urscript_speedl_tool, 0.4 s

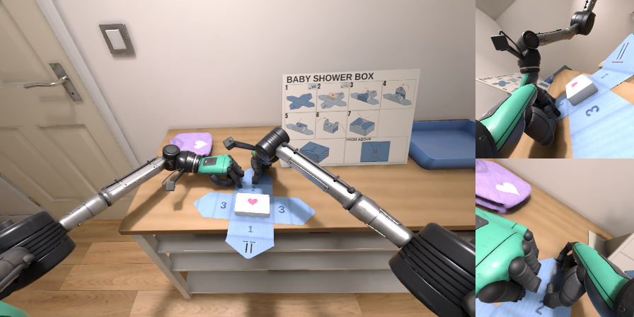R 34 470 444, -14 99 -7, 7 8 99, 30, tips 17 17 107, 16 80 108, 6 43 75, -10 40 66, -21 39 59. L -17 460 392, 60 80 -6, -80 60 8, 0, tips 21 -44 81, 17 -49 125, 6 -44 75, -10 -40 66, -23 -39 60. Base. Camera 470, -3 66 75, 100 4 0

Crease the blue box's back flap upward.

speedl(in_tool([0.007, -0.023, -0.059, 0.00, 0.00, 0.00]), a=5) # right
rq_move(181) # right
set_thumb([0.000, 0.000, 0.000]) # right
set_index([-0.001, -0.007, -0.002]) # right
set_middle([0.000, 0.000, 0.000]) # right
set_ring([0.000, 0.000, 0.000]) # right
set_little([0.000, 0.000, 0.000]) # right
speedl(in_tool([0.000, 0.000, 0.000, 0.00, 0.00, 0.00]), a=5) # left
rq_move(255) # left
set_thumb([0.000, 0.000, 0.000]) # left
set_index([0.000, 0.000, 0.000]) # left
set_middle([0.000, 0.000, 0.000]) # left
set_ring([0.000, 0.000, 0.000]) # left
set_little([0.000, 0.000, 0.000]) # left
set_base([0.000, 0.000, 0.000])
